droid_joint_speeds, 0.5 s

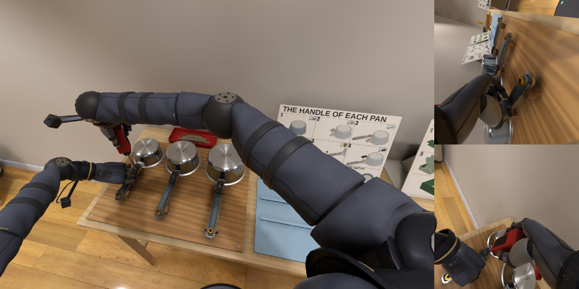R joints 88 -7 -93 53 57 -70 68, 665 109 997, -1 1 -100, 100 -2 -1, 36, tips 18 27 124, 22 78 125, 3 79 125, -13 77 122, -28 83 110. L joints 53 26 -55 51 108 -70 -133, 632 128 829, 45 -37 -81, 56 83 -6, 0, tips 16 -39 104, 18 -57 108, 7 -43 74, -10 -40 66, -21 -39 59. Torso joints 722. Base. Head -23 46. Camera 122 -31 1435, 64 -27 -71, -39 -92 0

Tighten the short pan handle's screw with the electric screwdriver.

[0.04, 0.06, 0.05, 0.10, 0.04, 0.01, -0.13, 0.79, -0.010, -0.003, 0.003, 0.000, -0.003, 0.000, 0.000, 0.000, 0.000, 0.000, -0.003, -0.001, 0.000, 0.000, 0.000, -0.01, 0.03, 0.00, 0.06, 0.00, 0.01, 0.03, 1.00, 0.002, -0.004, -0.005, 0.003, 0.007, -0.005, 0.000, -0.001, -0.008, 0.000, -0.001, -0.004, 0.000, -0.002, -0.005, 0.000, 0.000, 0.000, 0.000, 0.00, 0.00]
